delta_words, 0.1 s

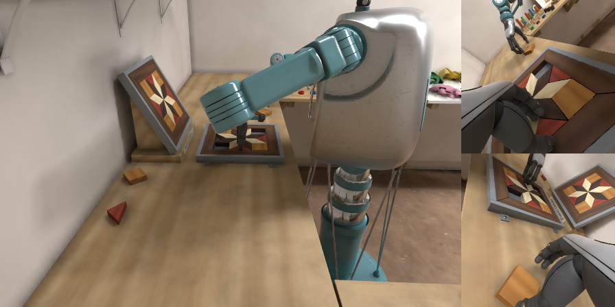R 152 474 1387, 0 100 0, -75 0 -66, 68, tips 15 5 124, 21 88 125, 4 88 125. L 37 477 978, 1 100 1, -9 1 -100, 36, tips 15 -22 124, 21 -72 125, 4 -74 125. Base. Camera 519, 0 47 88, 100 0 0

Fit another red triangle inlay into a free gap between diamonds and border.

R open 1t500500500i500500500m500500500 L left 1 up 12 near 1 open 4t500503500i500498500m500499500 B500500500
